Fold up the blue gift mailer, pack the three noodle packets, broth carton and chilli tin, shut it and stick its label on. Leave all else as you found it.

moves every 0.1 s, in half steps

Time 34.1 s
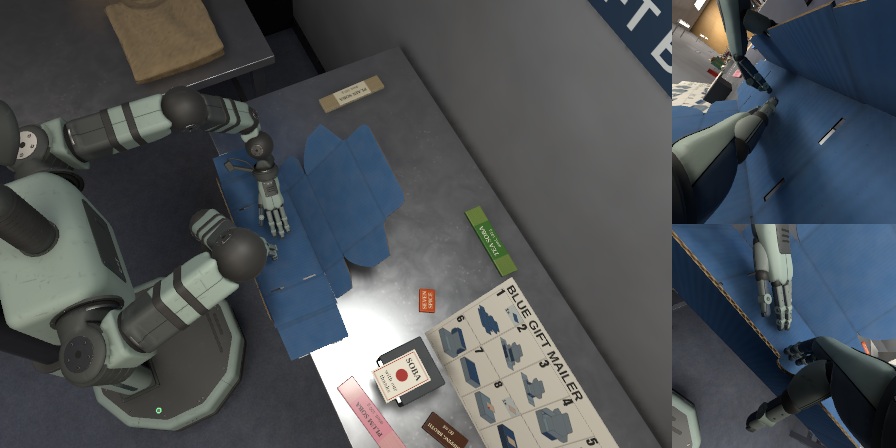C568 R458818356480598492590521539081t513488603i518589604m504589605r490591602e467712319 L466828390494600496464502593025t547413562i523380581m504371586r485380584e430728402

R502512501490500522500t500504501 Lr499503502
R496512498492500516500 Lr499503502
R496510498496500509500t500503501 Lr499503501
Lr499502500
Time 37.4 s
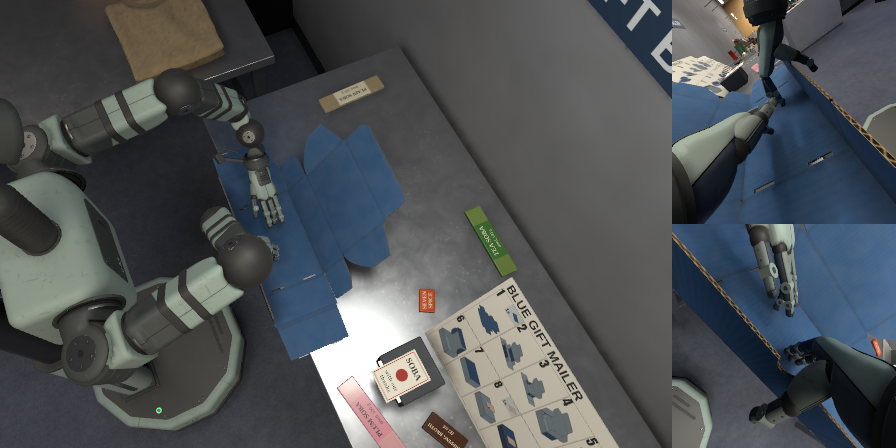C568 R458818356473596489588529538081t513493603i518589604m503587605r490591602e468712316 L457818391476594477441505581012t547413562i523380581m496397605r486379583e427722408

L449458555470454548500m505480487r499500500
Rm500508500 L452466568471452552500m506477484r500501500
Rm500508499 L457466572470452554500m505484487
Rm500509499 L460462574470452554500m503491491
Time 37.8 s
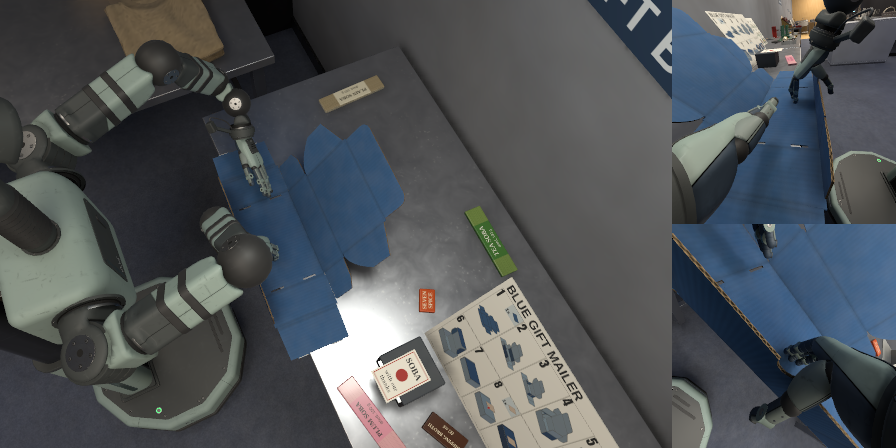C568 R458818356473596489588529538081t513494603i518589604m503588605r490591602e468712316 L446809406457572445417492554023t547413562i523380581m502375589r486382587e415723426

L466460575471452552500r499497496
L479462567471452552500
Rm500509499 L496468560471450552500
L517476548473448551500
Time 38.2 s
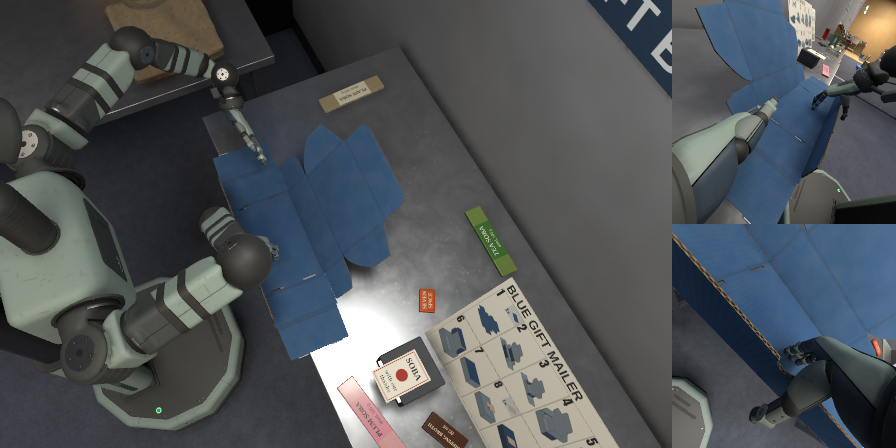C568 R458818356473596489588529538081t513494603i518589604m503589605r490591602e469712316 L443801420461540417410465525024t547413562i523380581m503372586r485381586e397730441

L540486532476446551500r500497496
Rm500509499 L559494526479446550500
L567498527479444550500
L570502525478446547500
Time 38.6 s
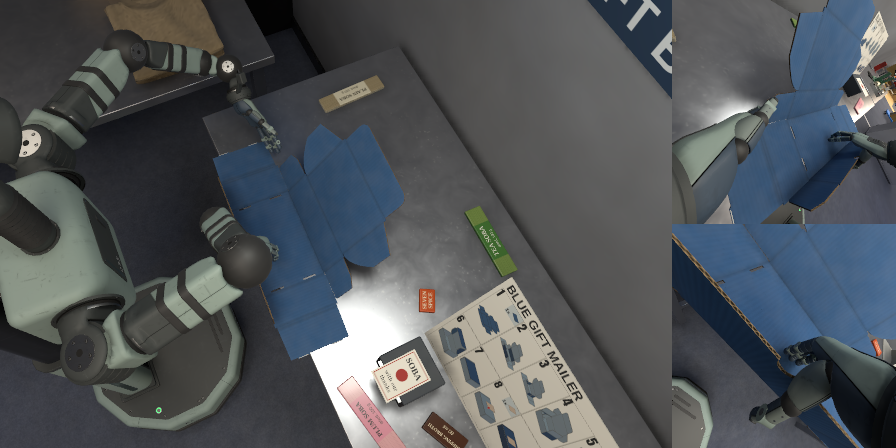C568 R458818356473596489588529538081t513494603i518589604m503589605r490591602e469712316 L456798426490514402424435498024t547413562i523380581m503371586r485381585e391736444

Rm500510499 L573512515481454540500
L571520492488468530500
L563526452495484515500
L537516436
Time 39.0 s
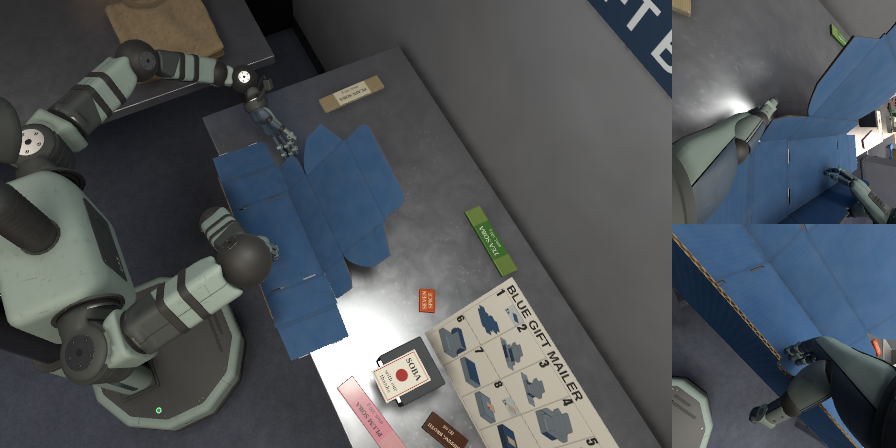C568 R458818356473596489588529538081t513494603i518589604m503589605r490591602e469712316 L471802421508506400439422491024t547413562i523380581m503371586r485381585e396741441

Rm501510499 L490490451499500497500
L456466461497504496500
Rm501511499 L445460458494506495500
L454464447492506494500r499498497
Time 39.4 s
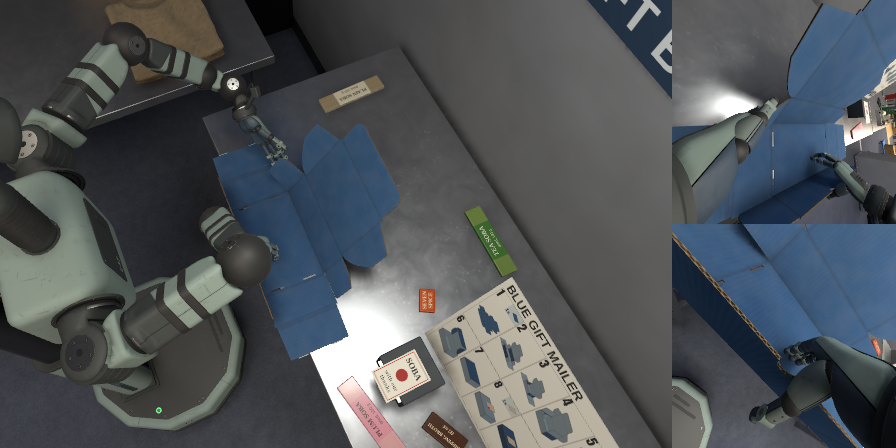C568 R458818356474596489588529538081t513494603i518589604m503589605r490591602e468712316 L462796412505502400436424495024t547413562i523380581m503371586r486380584e394729443

Rm501511499 L476474435492508494500r499498496
L500484427494506495500r499498496
L522496422495500497500r500500499
Rm501511499 L542512427496494500500r500501500
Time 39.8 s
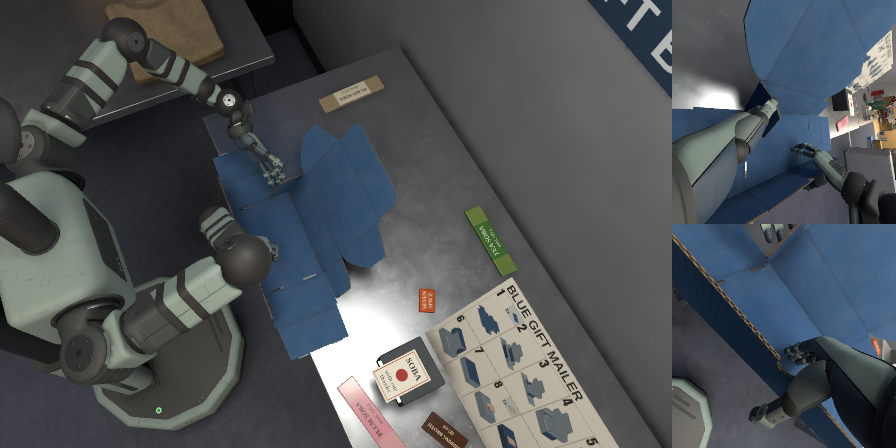C568 R458818356474596489588529538081t513494603i518589604m503589605r490591602e468712316 L463793396504497400433426499025t547413562i523379581m503370584r485381585e395724441

L558528439500492500500
L556528458500494500500r500497496
L532516480
L495496506500500500500m501500501
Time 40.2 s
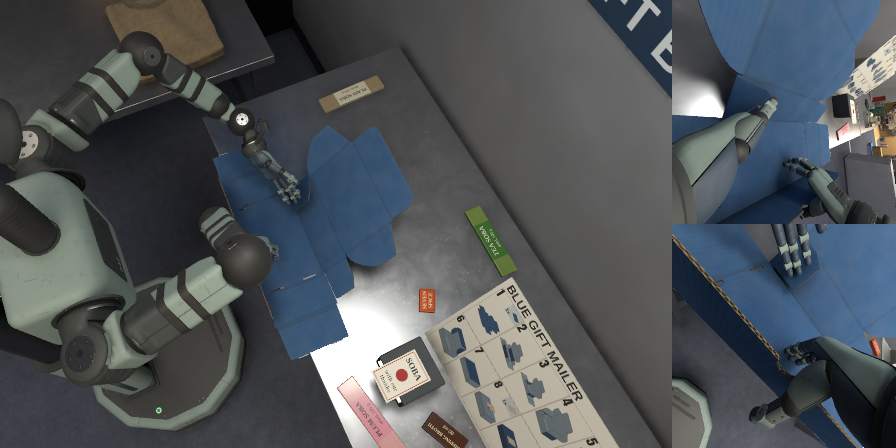C568 R458818356474596489588528538081t513493603i518589604m504588606r490591602e468712316 L471797389507497400433426497024t547413562i523379581m504372586r486381586e403729437

Rm500513498 L456476532500504500500
Rt501501501 L436468556500508500500
L437472576501510498500
L427488578505518489500m499500500
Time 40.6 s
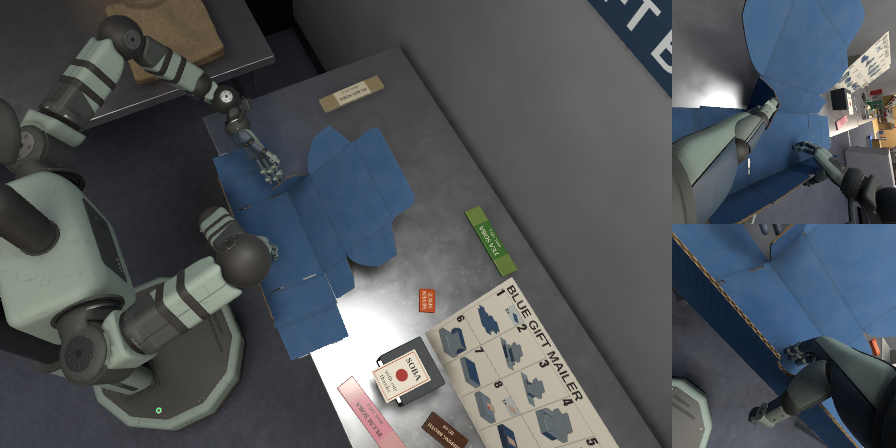C568 R458818356474596489588528538081t513493603i518589604m503589606r490591602e468712316 L458791402501498400432427500025t547413562i523379581m504371586r486381585e393724442

Rt501501500 L402512557515530474500
L381530536523538460500e475492510
L372536527527544453500m500500499e484490506
Rt500501500m501513497 L369540524527544453500e492494503
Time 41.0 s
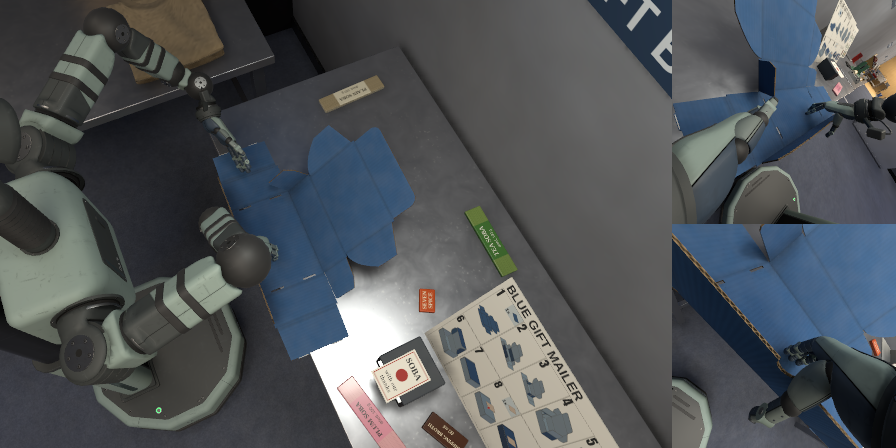C568 R458818356474596489588528538081t514493603i518589604m503589606r490591602e468712316 L430798411475520405415449512024t547413562i523379581m503372587r486381585e387721445

L372544523525538457500
L386542507520528467500m500501500
L404536478511510481500m500501500
L437530450504498491500m500497496
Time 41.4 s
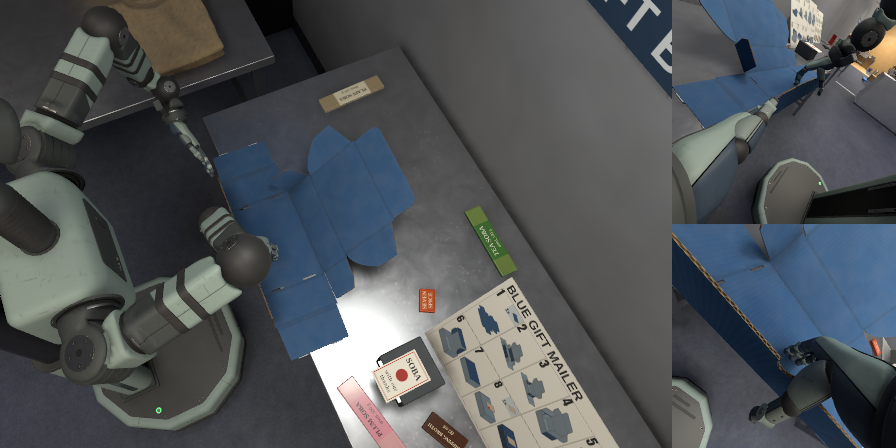C568 R458818356474596489588529538081t514494603i518589604m503590605r490591602e468712316 L406808411468537413408466519022t547413562i523379581m504376591r486381585e386720445

L483522425m500496495
L524514436
L554506479502502501500
Rm500512498 L569502513502504501500
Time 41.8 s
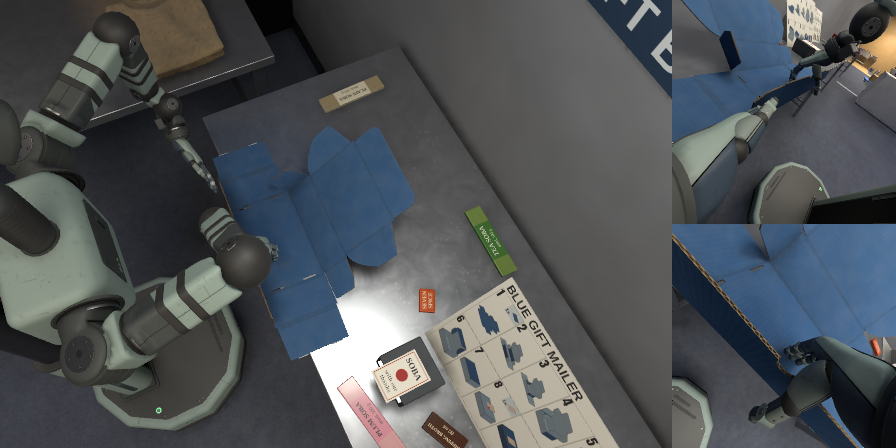C568 R458818356473596489588529538081t514493603i518589604m504590605r490591602e468712316 L411810401468538413408467519023t547413562i523379581m504374589r486381585e392721442

Rt499501500 L579500516500506500500
L581498497500506500500
L580498472500506500500m500497496
L565498451500510500500i501499498
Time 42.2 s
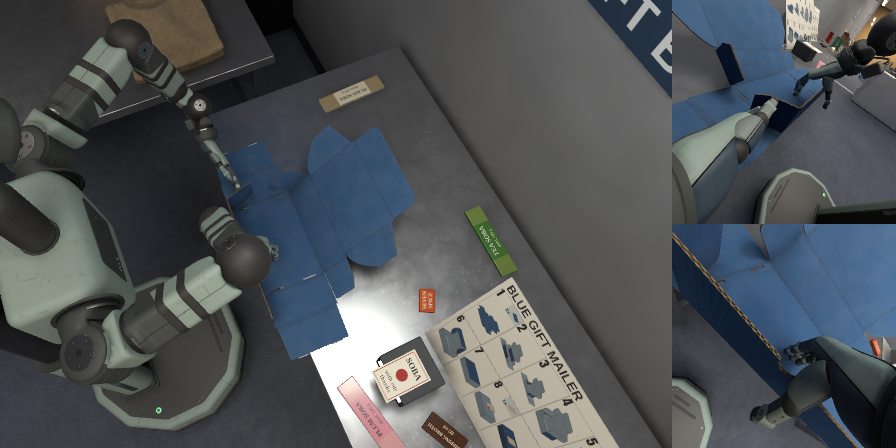C568 R458818356474596489588529538081t512494603i518589604m503590605r490591602e468712316 L429810399463537415409467525023t547413562i522381583m503374589r486381585e398724440

L545500437500514500500
L521500433502516501500i501498498
Rt501501500 L497502432502518501500i501500500m501500500
L487500443500516500500i501500500m500498497
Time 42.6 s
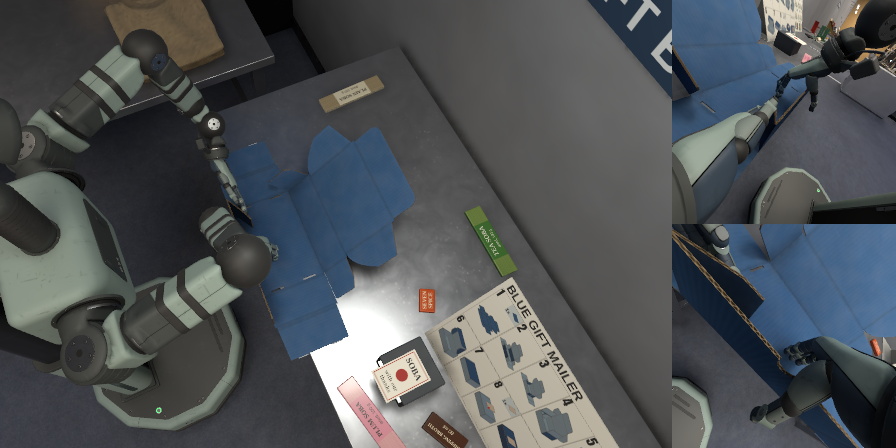C568 R458818356474596489588529538081t513494603i518589604m503590605r490591602e468712316 L432810385453537420413466536023t547413562i523379581m503374589r486381585e407723433

L490500471i500501501
L503500508500498500500m501497496
Rt501500501 L513498546500488500500m501497496
L509494578500482500500m501497495
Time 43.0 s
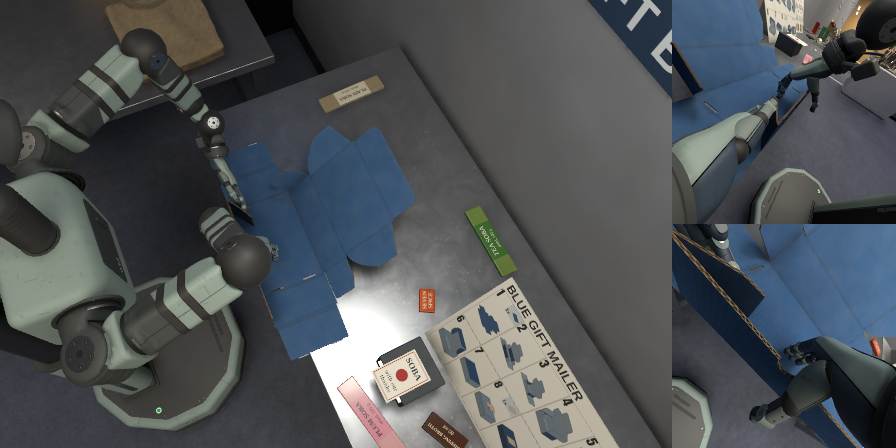C568 R458818356474596489588529538081t513493603i518589604m503590605r490591602e468712316 L433809390456538418411466532023t547413562i523379581m504373589r486381585e407723434

L486490593500482500500
L477490580500488500500m500497496
L486494538498494499500r500501500
Rt500501500 Lm500497496r500498497
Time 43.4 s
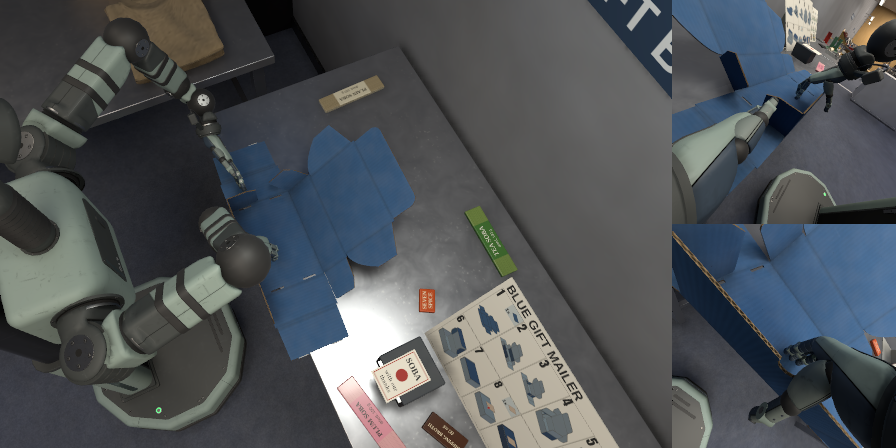C568 R458818356474596489588529538081t514493603i518589604m503590605r490591602e468712316 L429808403463537415409467525024t547413562i523380581m504373588r486382586e397724440

hold
hold
hold
Rm501512499
L503500499
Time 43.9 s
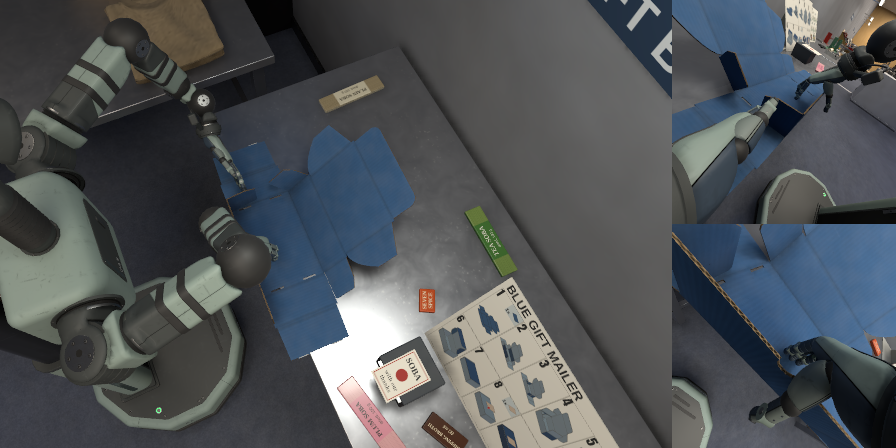C568 R458818356474596489588528538081t514493603i518589604m503589606r490591602e468712316 L429808403463537415409467525024t547413562i523380581m504373588r486381586e397724440

hold
L503502499
Rm501513498
Rt499501500
Rm501513497
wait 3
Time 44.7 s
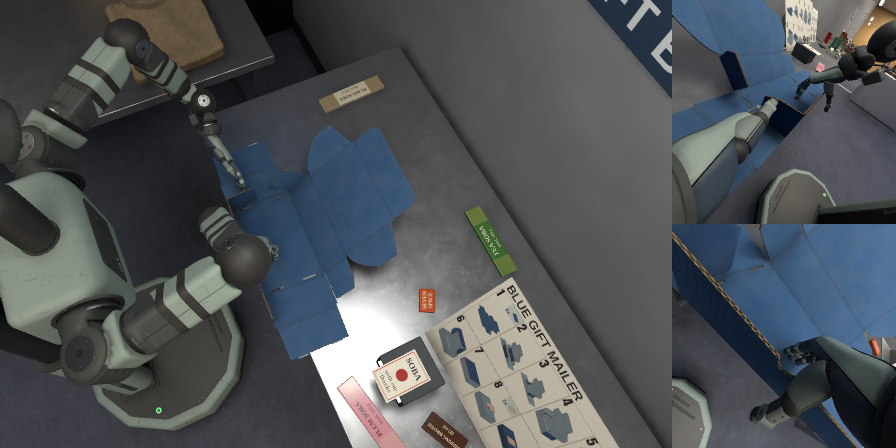C568 R458818356474596489588528538081t513494603i518589604m504590605r490591602e468712316 L429808403463537415409467525024t547413562i523380581m504373588r486381586e397724440

hold
hold
R497516496t501500500 L454514504516492472500
Rm500513498 L405528512531484444500
L392534517536480433500
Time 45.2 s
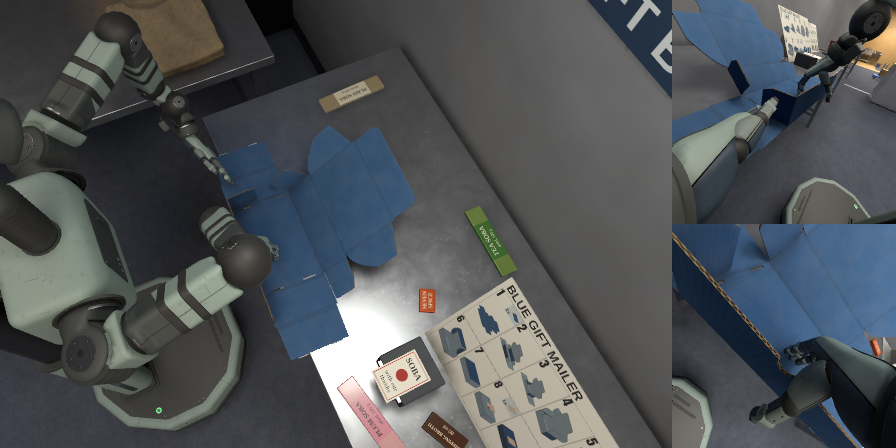C568 R458818356473596489588529538081t513494603i518589604m504589605r490591602e468712316 L417812405483557420402490514024t547413562i523380581m504372588r486381586e392721442

L403538518536480433500
R497516496m500513497 L422542518539482437500
L446546516544482441500e387574528
L475550510547482452500e393572515
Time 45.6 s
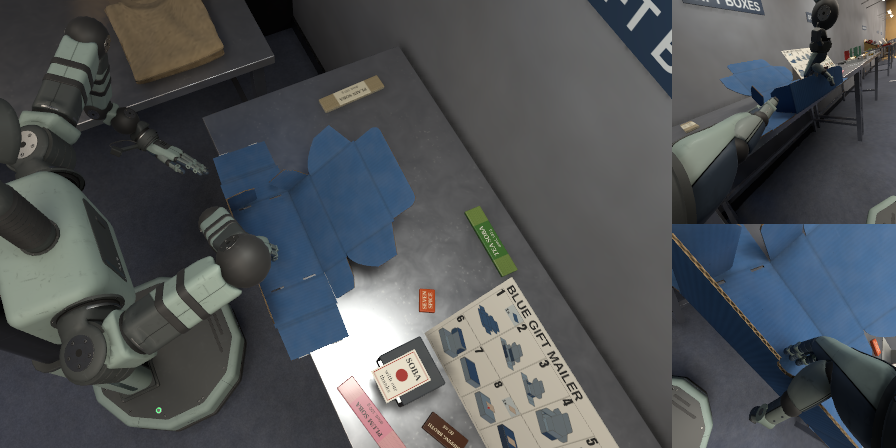C568 R458818356474596489588529538081t513494603i518589604m503590605r490591602e468712316 L403823410526577441406534504024t547413562i523380581m504372588r486381586e371734450

L501554507550482460500e411574502
Rm501512498 L514550507549482466500e424572492
L516544512545484471500e447574486
Rm501511498 L516540512542484473500
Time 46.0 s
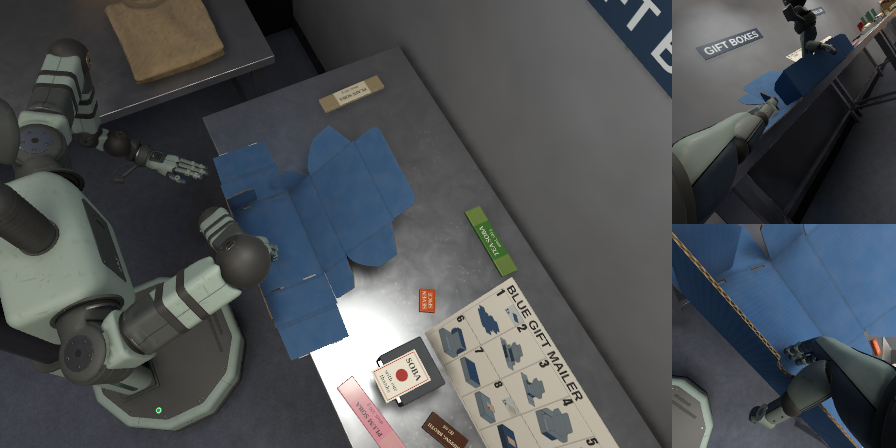C568 R457818356473596489588529538081t513494603i518589604m503591605r490591602e468712316 L406833413552582475417555508024t547413562i523380581m504372588r486381586e355749449

L515550510535486479500e509588476
L514570507523490484500e508592469
L523564507512494493500e500572471
Rm500511499 L538538509505498498500e501532485
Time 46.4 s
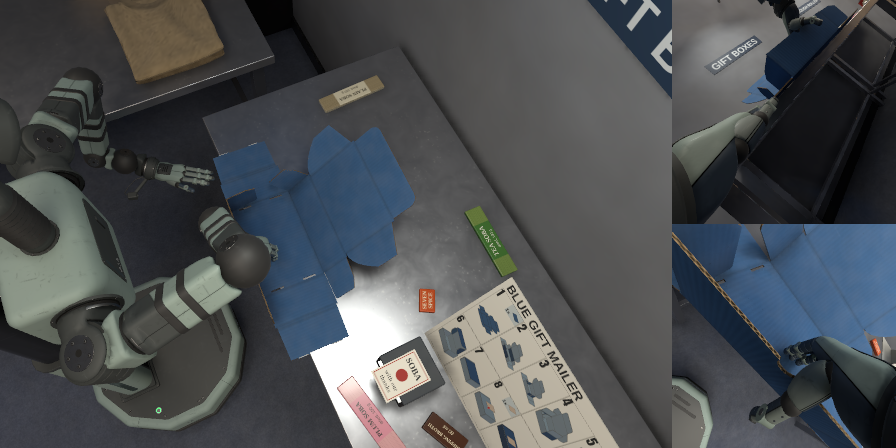C568 R458818356473596489588529538081t513494603i518589604m503591605r490591602e468712316 L411846415562578491423562512024t547413562i523380581m504372588r486381586e356767443

L543502512502504501500e503492504
Rm500510499 L531470510501512503500
L517446510500518504500
L508436511500522504500
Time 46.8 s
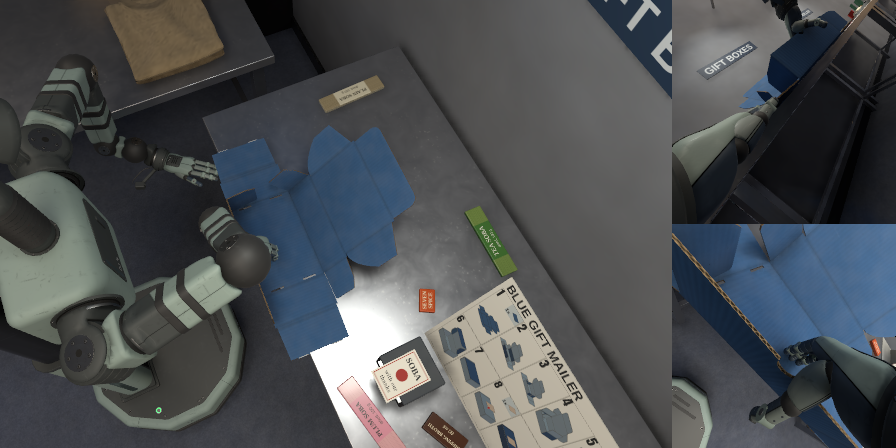C568 R458818356474596489588529538081t513494603i518589604m503590605r490591602e468712316 L416839418559580486423561520024t547413562i523380581m504373588r486381586e355760446

Rm501511498 L514430509499532502500m499498497r499497496
L531424506500544500500
L547426503498552499500m499497495
L559434497498554499500m500496494
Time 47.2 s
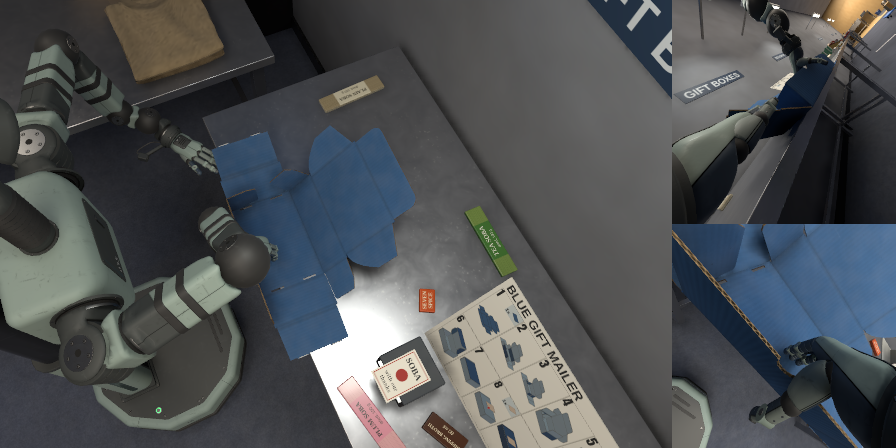C568 R458818356474596489588529538081t514494603i518589604m503592605r490591602e468712316 L423823419551580467434560544023t547413562i523380581m503375591r485381585e350743450

Rt499500500 L567444485498552499500m500495493r500501500
Rm501508499 L570456469497548501500m501495492r500498497
L567472457499540502500i498500500m501495492
Rm502506500 L563484452500532500500m501496492
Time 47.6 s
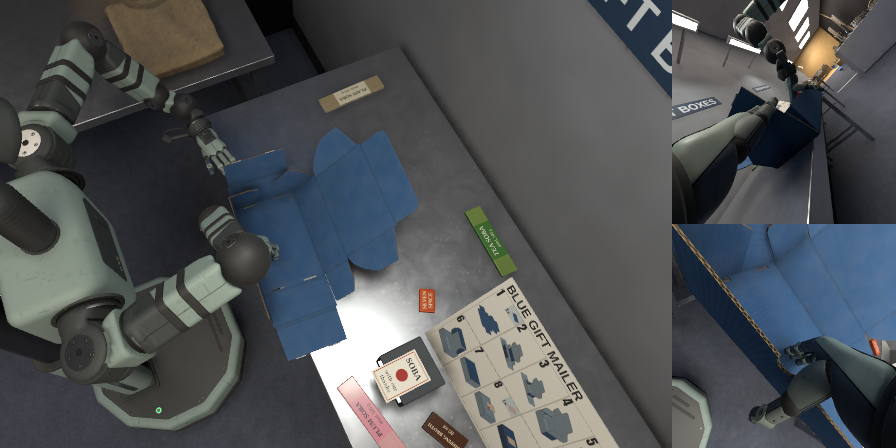C568 R458818356474596489588528537081t513493603i518589604m503593604r490591602e468712316 L437815412537579452452561563024t547413562i523380581m504372587r485381586e366738451

Rm502505500 L545490462500522500500
L520496481m500500497
Rm502505500 L497504516m500500497
Rm502504500 L477514562m500499497
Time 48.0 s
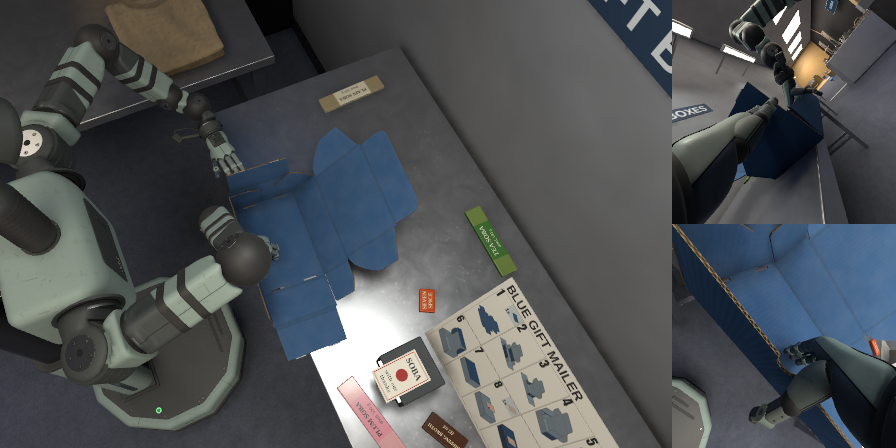C568 R458818356474596489588528537081t513493603i518589604m503592605r490591602e468712316 L440815412534579449457561566025t547413562i522380581m504371582r485381585e373739450

L467524588502498501500m500499498
Rm502503501 L463534591505496503500m500499500
L465538587504492511500
Rm502502501 L468536585494486522500m500501504
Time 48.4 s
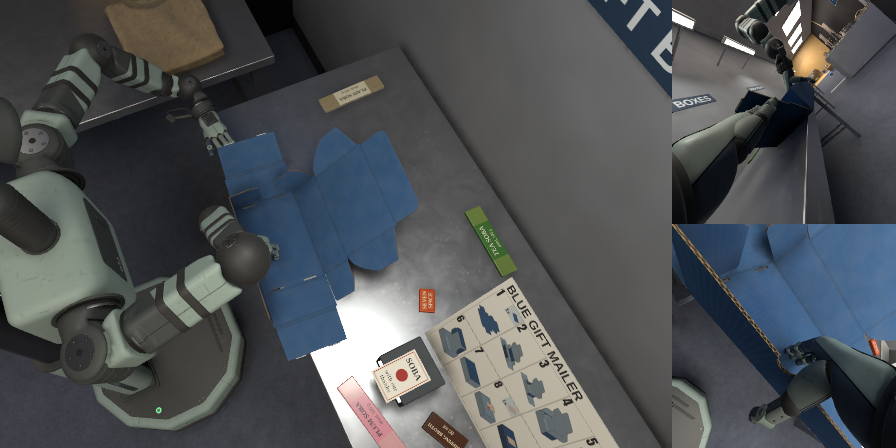C568 R458818356474596489588528537081t513493603i518589604m503592605r490591602e468712316 L432822432531582451450558565025t547413562i522380581m504370581r485381585e368746450

L475528579484478534500
Rm502501501 L481518577473470547500m500502504
L502508561462464551500
L534500536454462545500
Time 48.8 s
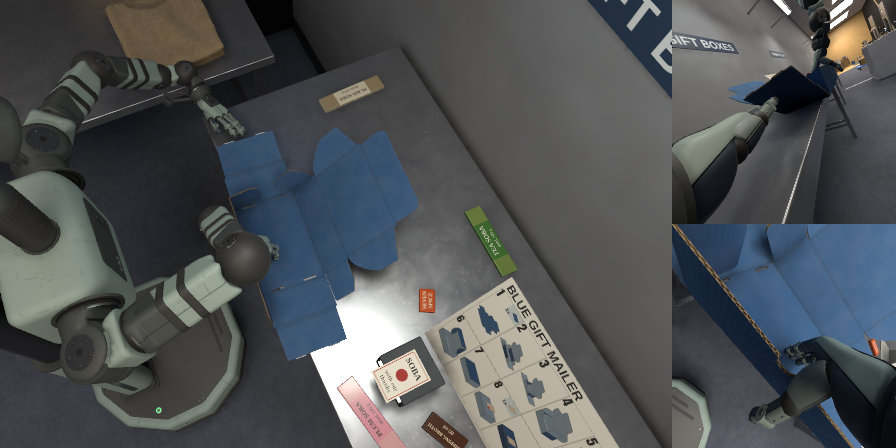C568 R458818356474596489588528537081t513493603i518589604m503592605r490591602e468712316 L429826447517576438420547536024t547413562i522380581m504371585r485381585e364757447

Rm502500501 L561492516449460538500
L580486505446460534500
Rm502500501 L590482503446458534500
Rt498501500m502499501 L597476502446458534500
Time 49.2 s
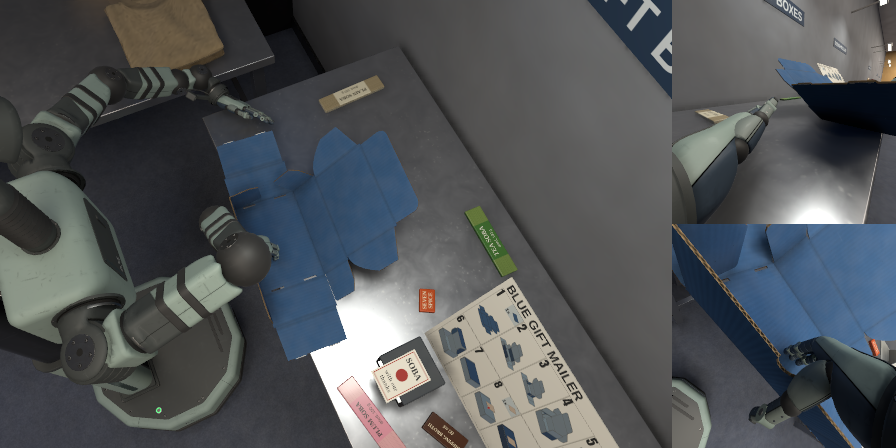C568 R458818356474596489588528537081t513493603i518589604m503591605r490591602e468712316 L444823448521554418405532497024t547413562i522380581m504372586r485381585e370766443

L599472507447458532500
L606468511445458531500
Rm502499501 L582474508457468524500
Rt499500500m502498501 L541486502481484511500
